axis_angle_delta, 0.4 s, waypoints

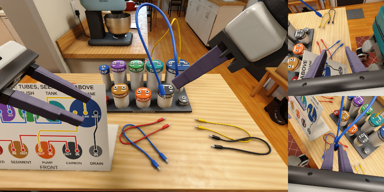R 389 -82 337, 38 41 -83, 74 -68 0, 12. L 354 143 283, 5 -72 -69, -100 -6 -1, 56. Base. Head 0 43. Camera 153 0 509, 73 0 -68, 0 -100 0

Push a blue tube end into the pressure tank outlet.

right position: 1.3 3.6 0.1; rotation: 0.36 -0.25 0.90 13.8; gripper: 0.0
left position: 0.0 0.0 0.0; rotation: 0.52 0.61 0.60 0.9
base: 0.0 0.0 0.0
